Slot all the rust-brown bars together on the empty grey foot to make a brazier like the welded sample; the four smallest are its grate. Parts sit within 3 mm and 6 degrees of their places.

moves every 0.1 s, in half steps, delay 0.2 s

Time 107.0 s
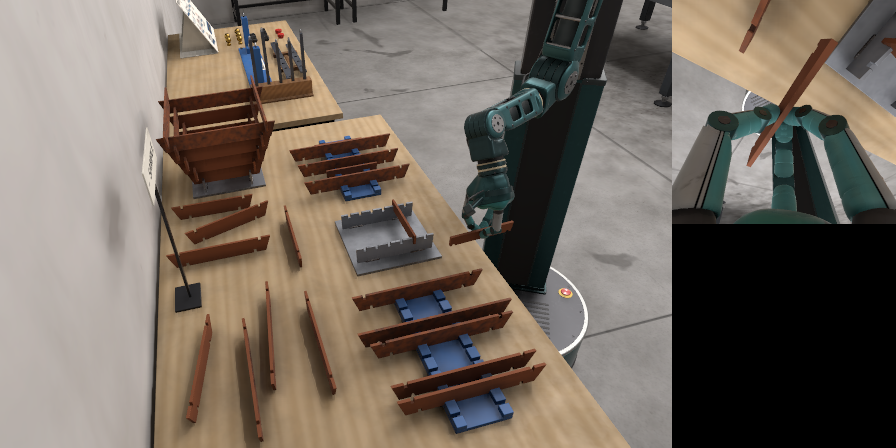C538 R574682480497599510469490594001t500487652i505503651m495503651e618617532

B468500504
B478500502
B488500501
B497500499
B502500493
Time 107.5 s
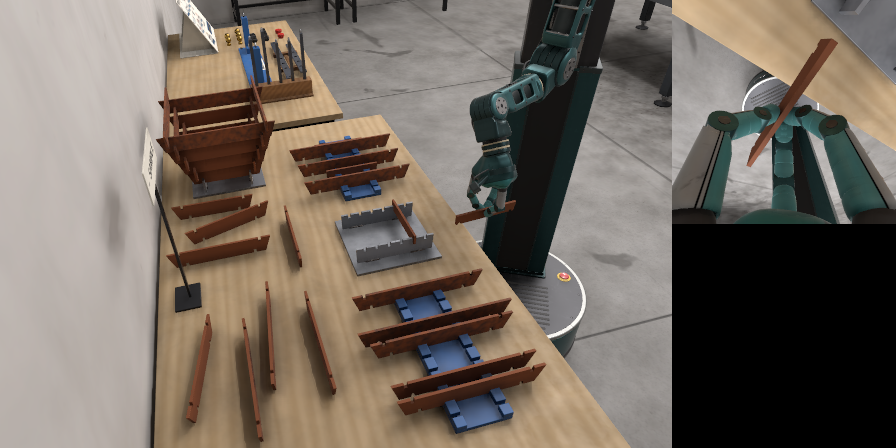C538 R581682497497600509468490594001t500487652i505503651m495503651e624617551

B503500483
B504500473
B506500464
B508500456
R498498500 B509499448
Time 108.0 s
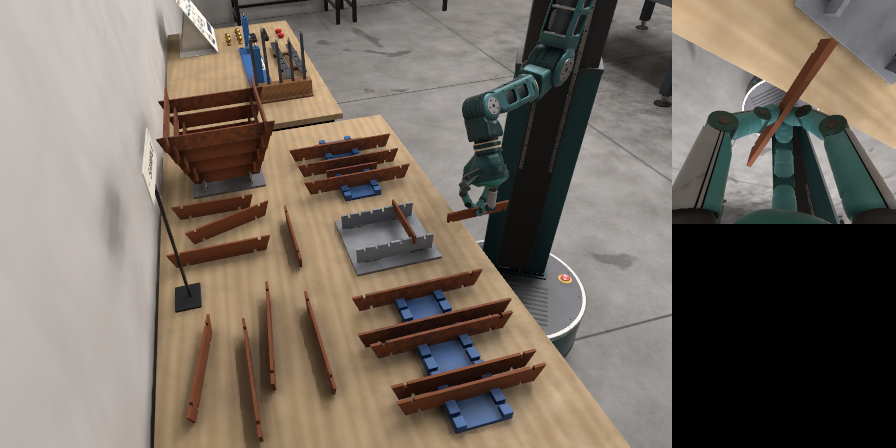C538 R575683499497599510473490596001t500487652i505503651m495503651e623617552

B510499441
R498500500500502500500 B510499436
B511499431
B512499426
B513499423
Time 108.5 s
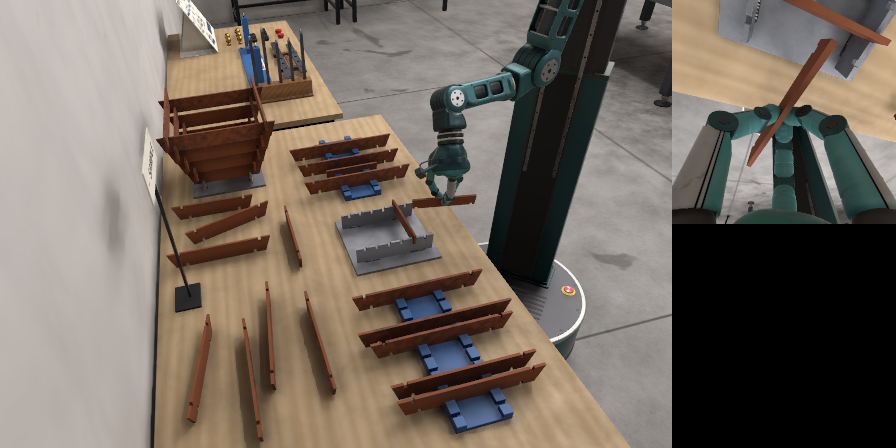C538 R556683511500599510496490599001t500487652i505503651m495503651e615617553

B513499421
B514499420
B514499421
B513499422
B512499424
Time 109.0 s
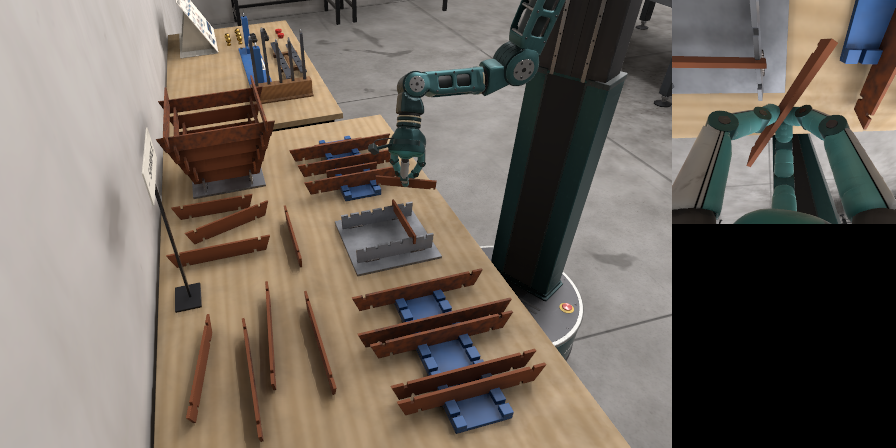C538 R535683535503599510526490596001t500487652i505503651m495503651e604617557

B512499427
B511499432
B510499437
B510499444
B509499451
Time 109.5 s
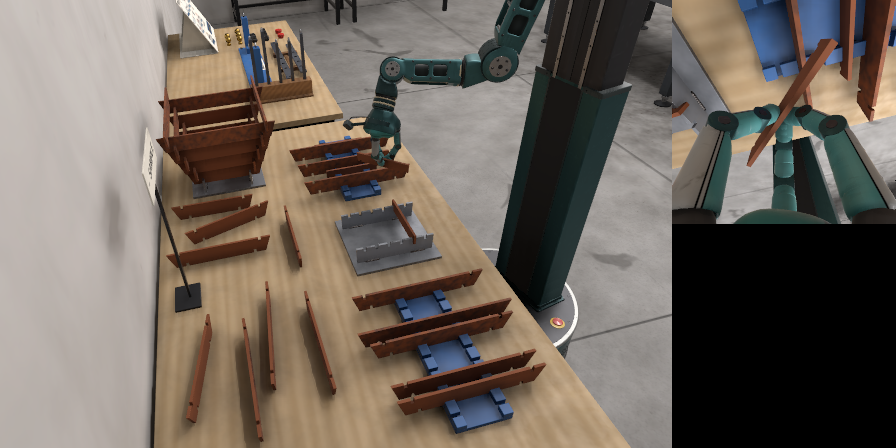C538 R522683561505599509551490585001t500487652i505503651m495503651e594617563

B507499459
B505499467
B504499476
R502498498 B502499485
R499498496
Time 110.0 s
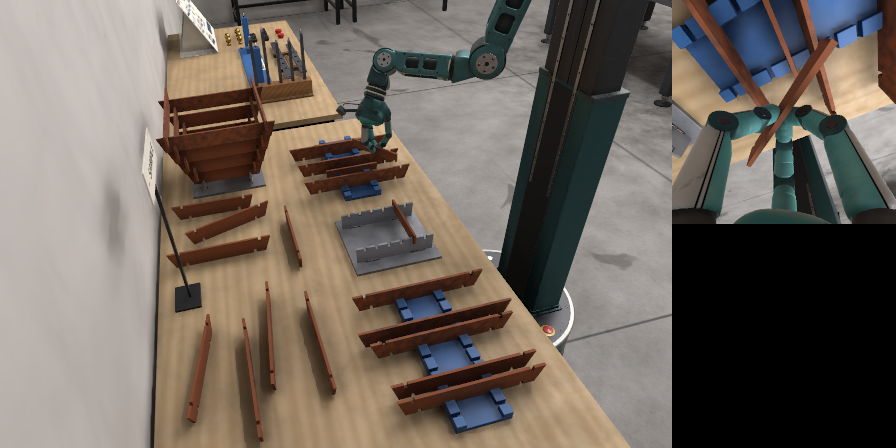C538 R519683578507599508564490576001t500487652i505503651m495503651e590617569

R500498498502498500500
hold
R500498500500500500500
hold
hold
R502498488500484500500 B500500500
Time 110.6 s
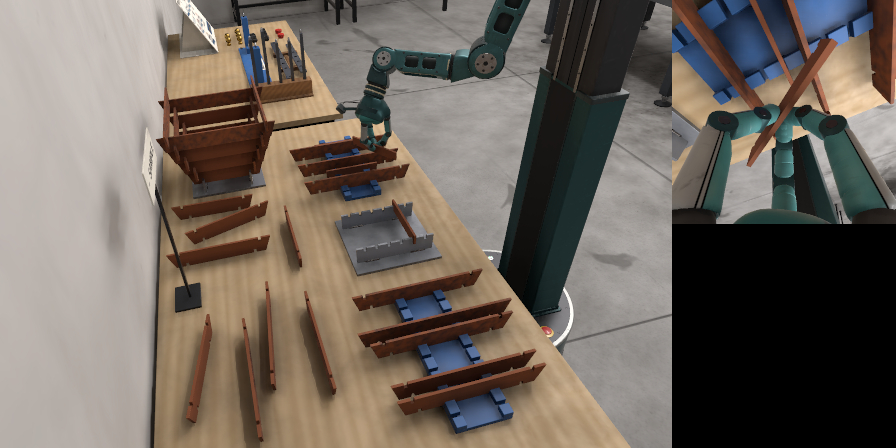C538 R519683579507599508565489575001t500487652i505503651m495503651e589617569

R507498475500468500500
R511498462500452500500
R514498456498442500500
R518498455498436500500
R520498457498434500500
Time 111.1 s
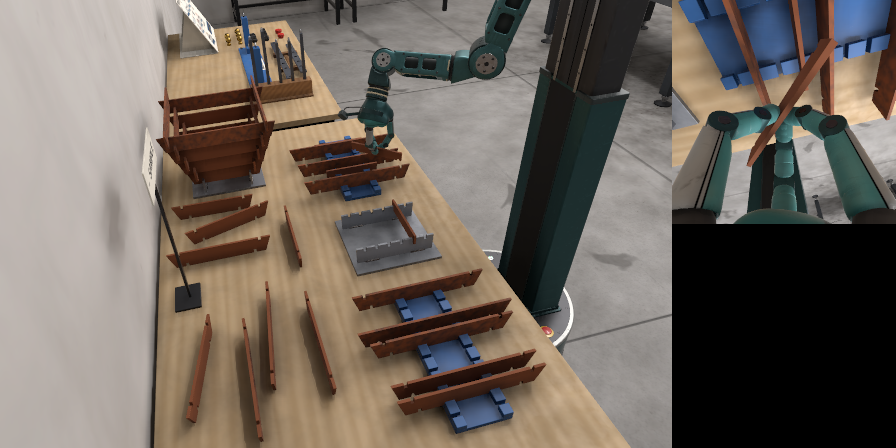C538 R520682573504599510542489590001t500487652i505503651m495503651e589617569

R522498458496434501500
R525498462498432498500
R526498466498432498500
R522498471498434500500
R508502473501434508500
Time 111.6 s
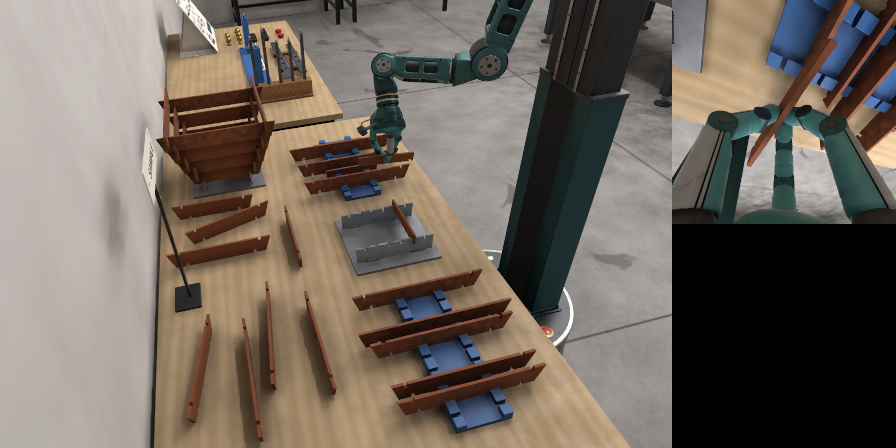C538 R526682562498600509480491597001t500487652i505503651m495503651e589617566

R490502475502436516500
R481502478505438520500
R475502481507438521500
R475502483507436521500
R480502487509436519500
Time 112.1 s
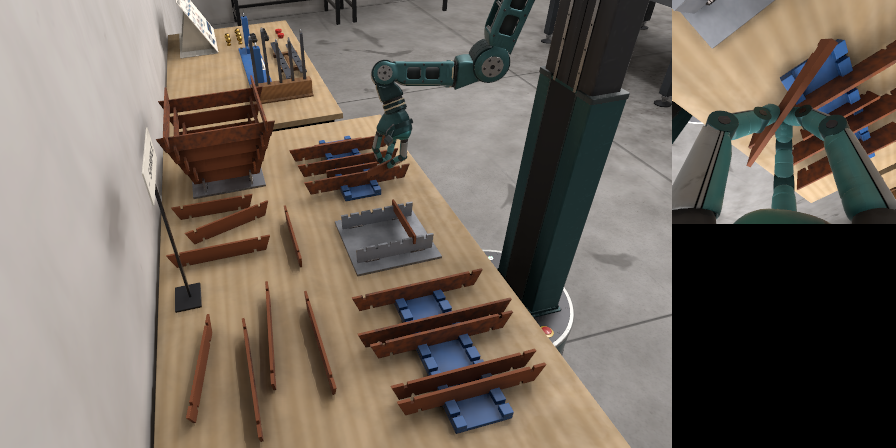C538 R525683555481598506428482567001t500487652i505503651m495503651e589617564

R484502490512436514500
R489500491514436512500
R493498491516434510500
R497498494515434508500
R501498496517434504500
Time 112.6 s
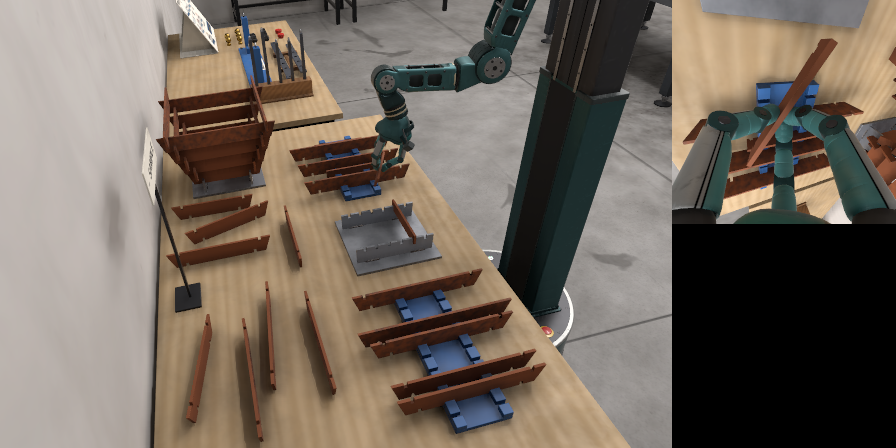C538 R520684552465594498407465512001t500487652i505503651m495503651e589617562

R504498497518436499500
R508498497518436496500
R514498498517436494500
R518498499519436489500
R520496499518436485500
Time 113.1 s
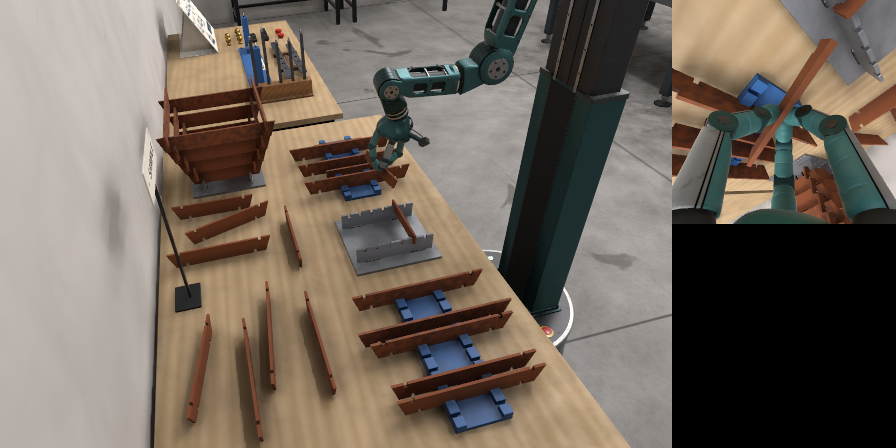C538 R521683551468594491420468450001t500487652i505503651m495503651e589617560

R524494499518436483500
R528494498518438481500
R530494496517438479500
R527492492515438478500
R512494484510436484500
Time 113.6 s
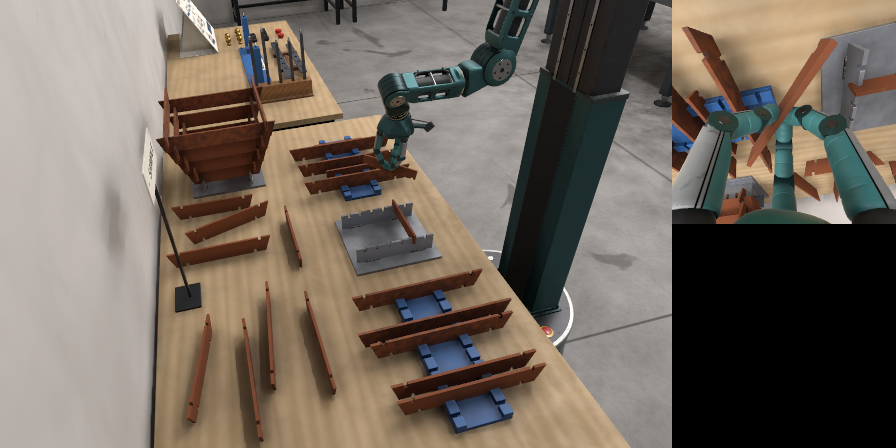C538 R528682551488599493461489409001t500487652i505503651m495503651e590617558

R495496477507434491500
R484498472504434497500
R477498467502434500500
R478498461502434502500
R479498454500434502500
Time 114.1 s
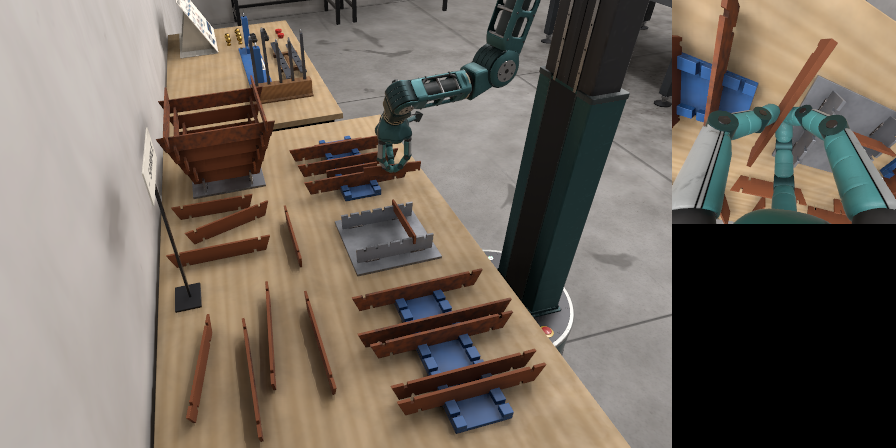C538 R528682545501600499521499402001t500487652i505503651m495503651e591617556

R483498450500432502500
R485498448500432502500
R488498443500434502500
R492500441500434502500
R497500438498434502500
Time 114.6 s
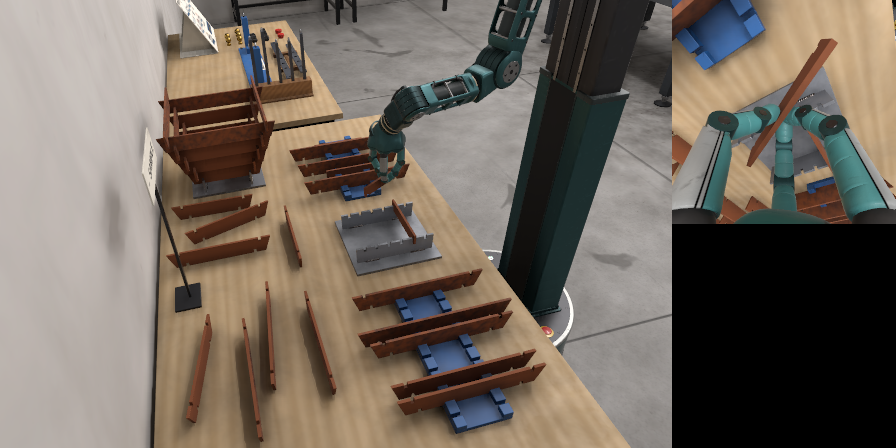C538 R523682532500600501576500435001t500487652i505503651m495503651e592617554

R503502435498434502500
R507502434498436502500
R511504436498438502500
R516506443498444502500
R517510451498454500500
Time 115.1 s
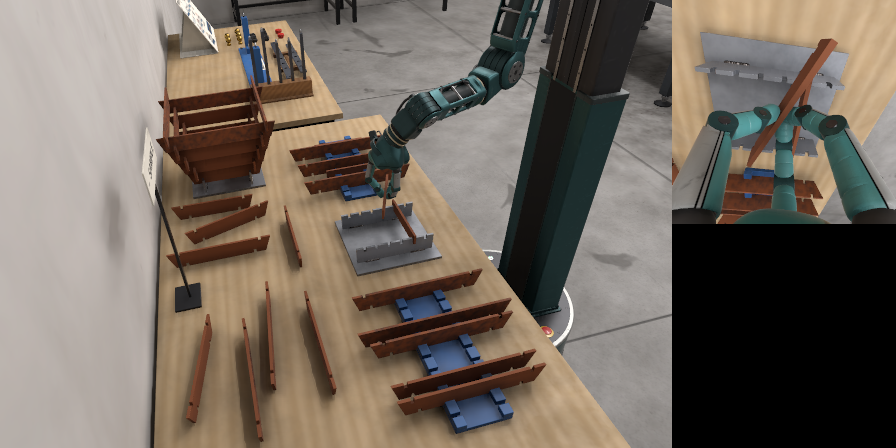C538 R523682514498600501600502492001t500487652i505503651m495503651e594617552

R513516466498468500500
R507520481498482500500
R503516494500492500500
hold
R500498500498500500500
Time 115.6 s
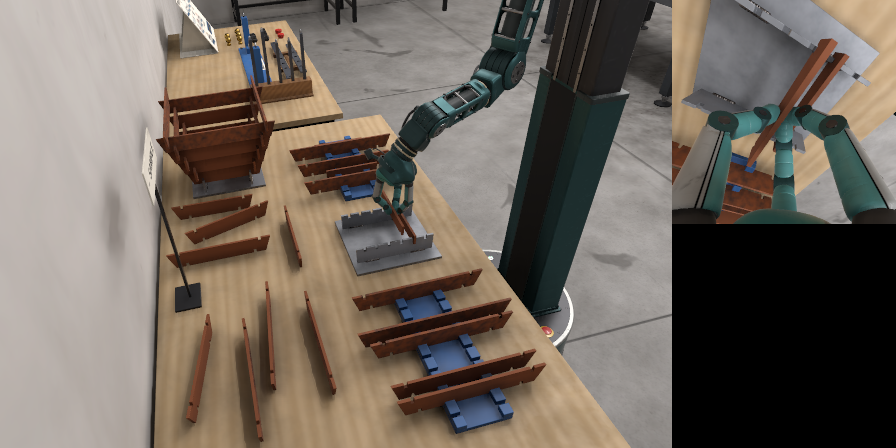C538 R526687504498600500597502525001t500487652i505503651m495503651e594617551

hold
hold
R500514502502500500500
R501528504502500498500
R500524502
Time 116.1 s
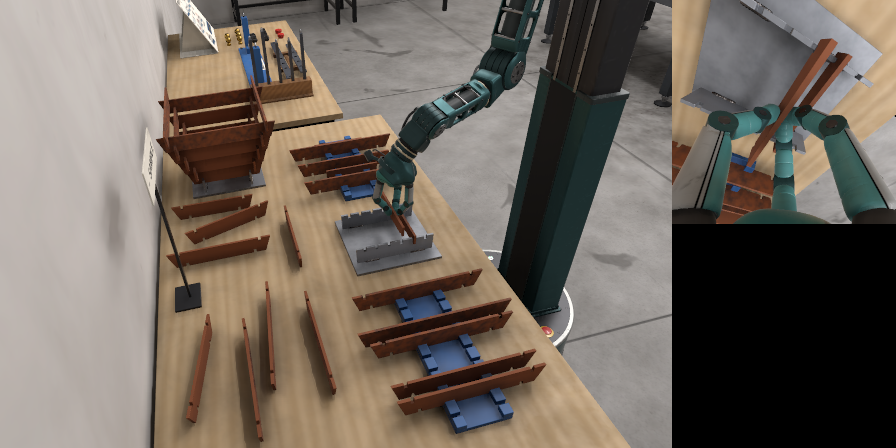C538 R526687504497600499597503525001t500487652i505503651m495503651e594617551

R500514500
R500510500
R500510500
R500510500
R500510500
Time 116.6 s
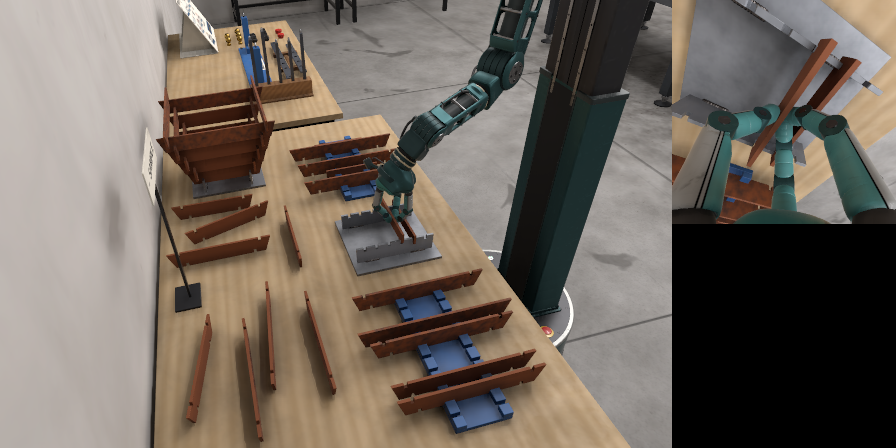C538 R526693504499600500597501525001t500487652i505503651m495503651e593617550

R500510500
R500510500
hold
hold
hold
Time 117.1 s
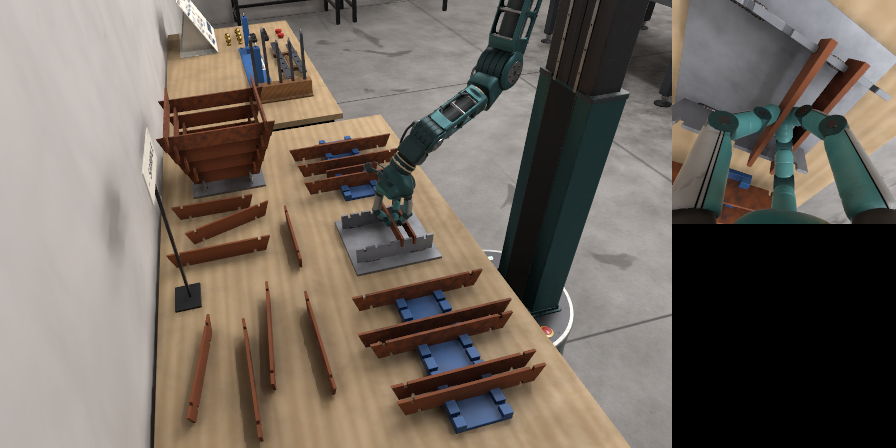C538 R526696504498600500597502525001t500487652i505503651m495503651e592616549

Rt500514493i484491489m515491490
Rt500500501i499500500m501500500
Rt500499500i501500500m499500500
Rt500499500i501501500m499501500
R500504500t500499499i501501499m499501499
Rt500498499i502501499m498501499
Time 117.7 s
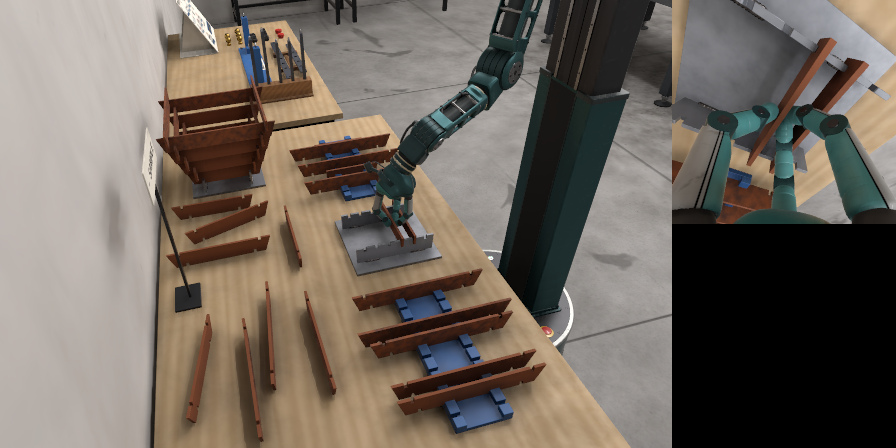C538 R526696504498600500597502525005t500484653i507504652m493504651e592616549

Rt500494499i509505500m493504500
Rt500493499i511506500m492505501
Rt500497500i508505501m493504502
Rt500501500
Rt500503501m498501501
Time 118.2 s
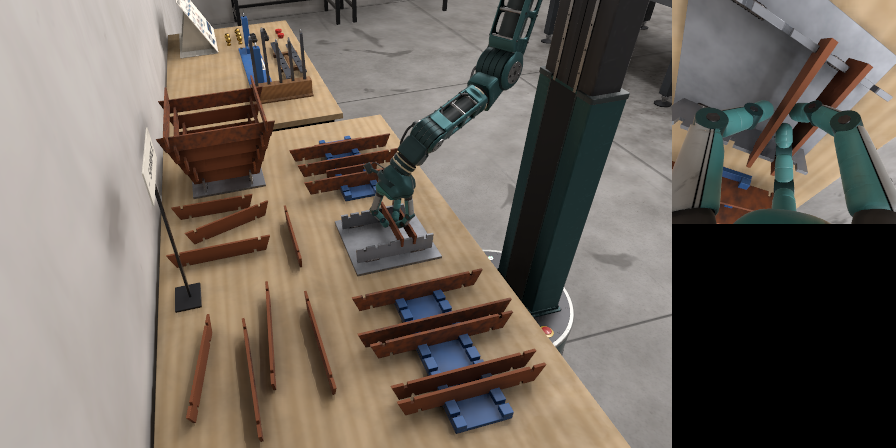C538 R526696504498600500597502525020t500478652i514508651m486508651e592616549

Ri503502501
Rm498501500
Ri504502502
hold
R503486504t500502499i501500500m501500500
R503458504t500505498i495497498m505497498
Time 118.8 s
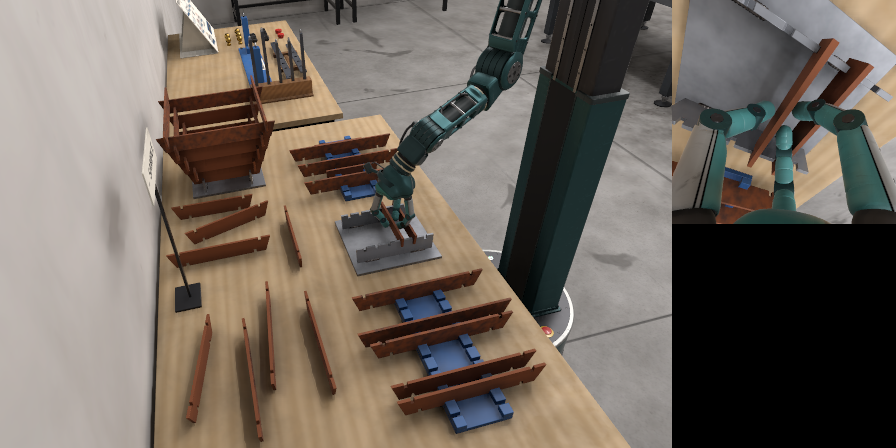C538 R526696504498600500597502525022t500480653i516509652m484509652e592616549

R493436521500512500500t500509497i490494495m510494496
R481428551500530502500t500509496i488493494m512493494
R475430578500546502500t500498501i502501501m498501501
R468436591500556502500t500494503i506504504m493504504
R465442598501560504500
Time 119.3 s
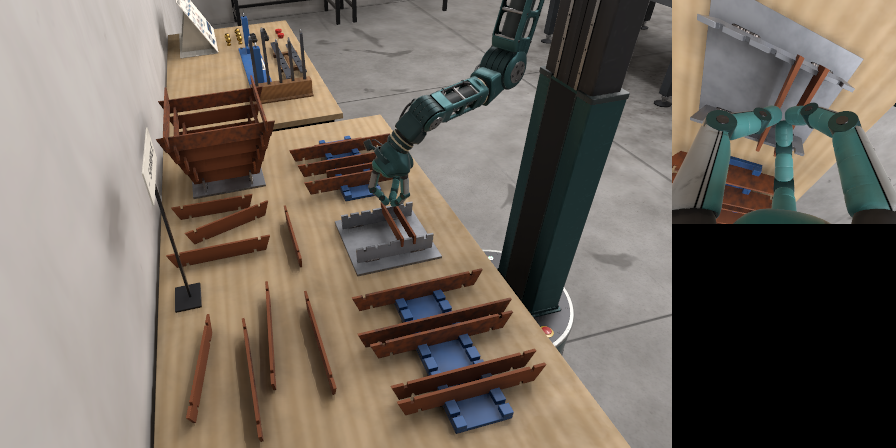C538 R524682512498600500599502510002t500489649i508505648m493504648e595617553

R465444600503560504500
R465446600503560504500
R465446598505560503500
R465444600504560501500
R463444600504562501500
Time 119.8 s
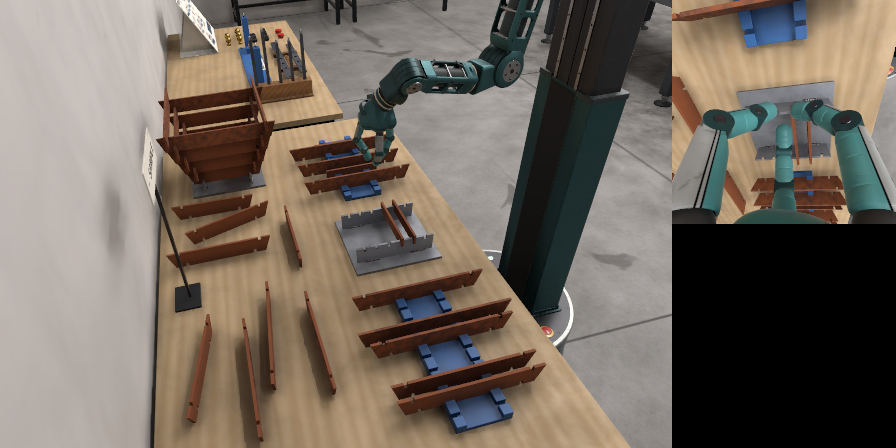C538 R515666539495600502590505456018t500482653i515509652m485509652e594618557

R463446600505562503500
R465446598504560501500
R466452592504556501500
R471460581504548501500
R477476566504538499500
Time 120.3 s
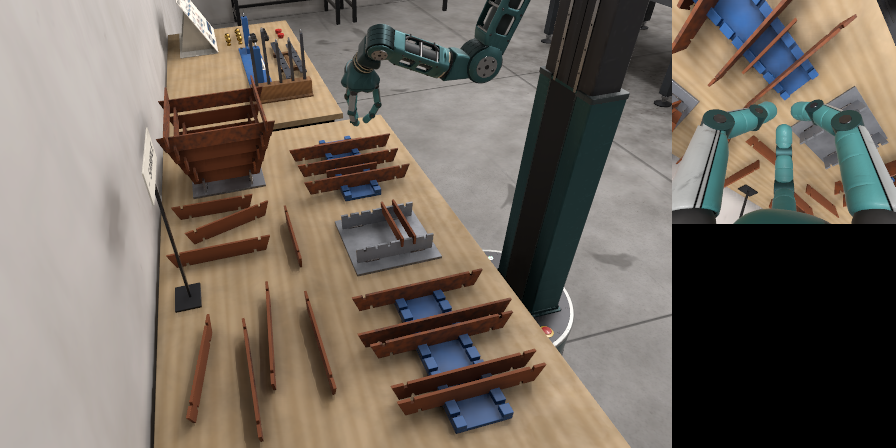C538 R506651566495600506551508415018t500482653i515509652m485509653e581615558

R482494547504528499500
R490504528504518501500
R497504510
hold
R500500500500500500500
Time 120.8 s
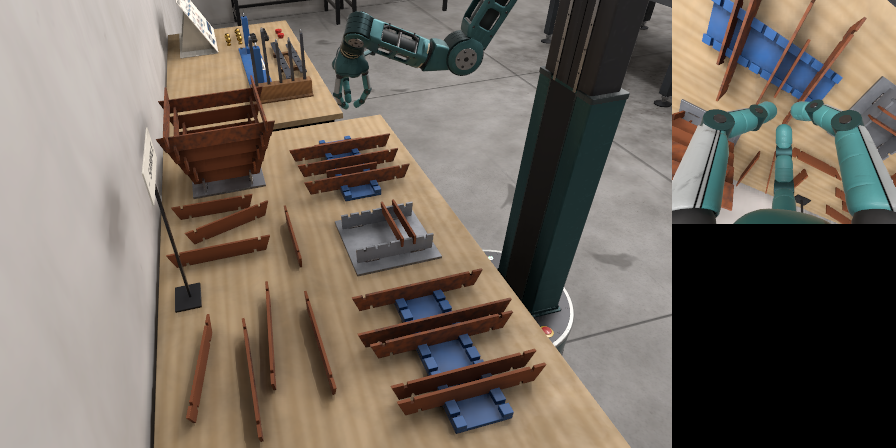C538 R501648579497599510526511404018t500482653i515509652m485509653e571610561

hold
R500502500
R500510500e500510500
R500524498e498524500
R500534498e498536500
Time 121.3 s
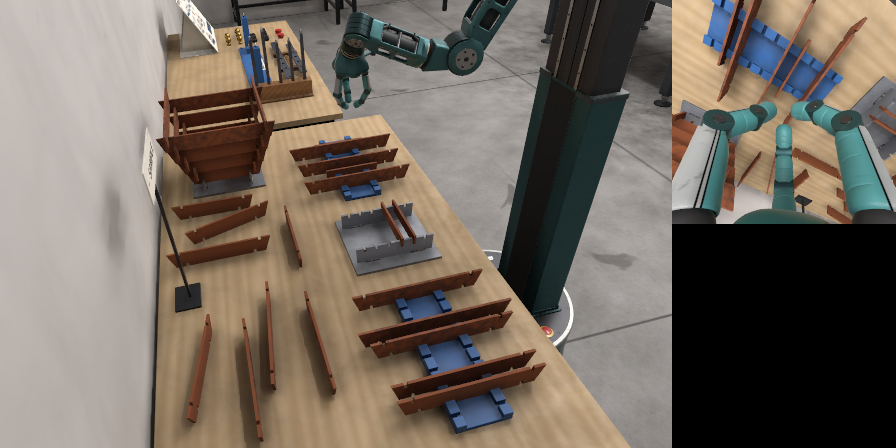C538 R501648579497599510526511404018t500482653i515509652m485509653e571610561

R500542500e500540500
R500552500e502542500
R500548500e502542500
R500544500e500542500
R500540500e500542500
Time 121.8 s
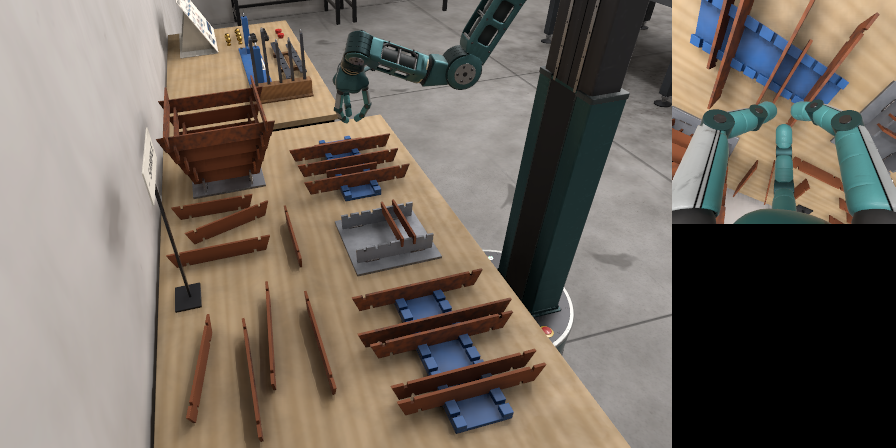C538 R501660579497599510525511404018t500482653i515509652m485509653e571619561

R500542500e500542500
R500542500e500542500
R500542500e500542500
R500540500e500540500
R500536500e498538500
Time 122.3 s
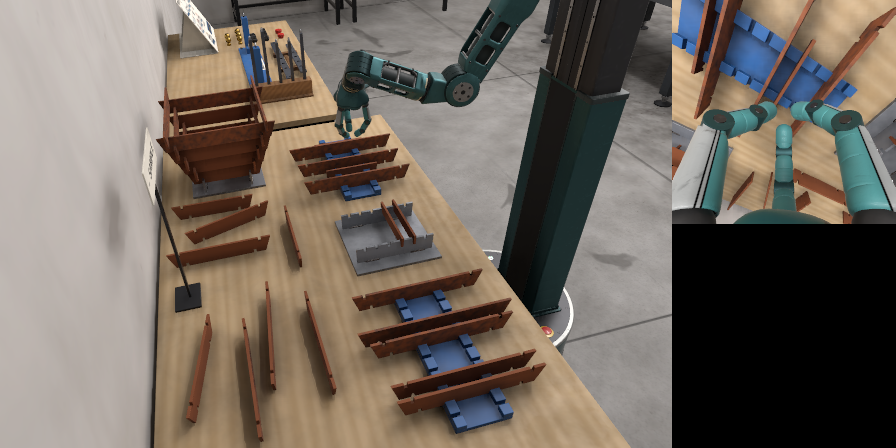C538 R501672579497599510526511404018t500482653i515509652m485509653e571631561

R500536500e498538500
R500536500e498540500
R500542500e500542500
R500542500e500542500
R500542500e500540500
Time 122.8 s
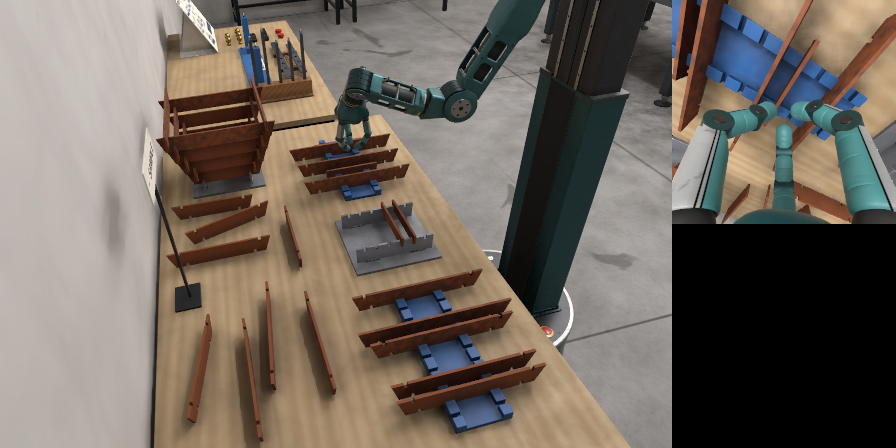C538 R501682579497599510526511404018t500482653i515509652m485509653e571642561

R500536500e498540500
R500526500e496540501
R500514500e496526501
hold
hold
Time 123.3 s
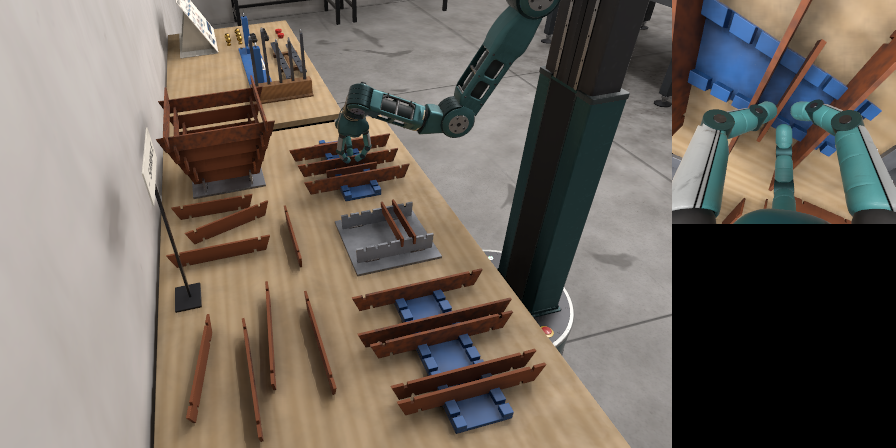C538 R501692579497599510526511404018t500482653i515509652m485509653e571654561

hold
hold
R500512500
R502524500500500498500
R502532500
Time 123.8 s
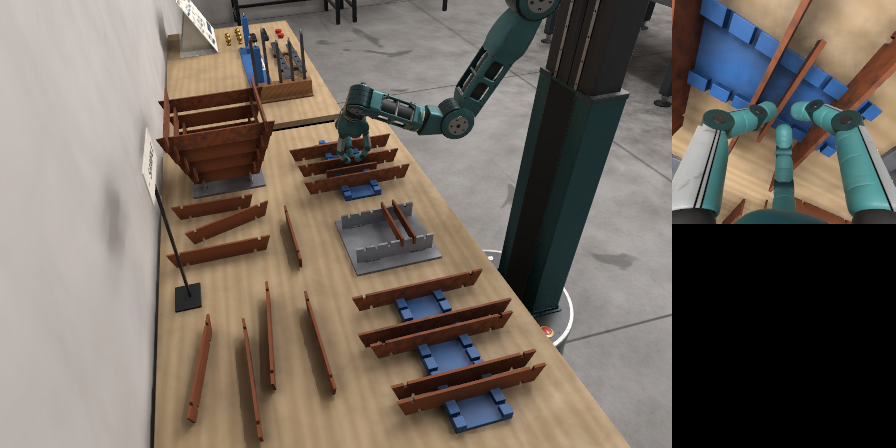C538 R501692579497599510526511404018t500482653i515509652m485509653e570655561

R500536500
R500532500
R500524500t500503500i498499500m503499500
R500514500t500506500i496498500m504497500
R500506500i496497500
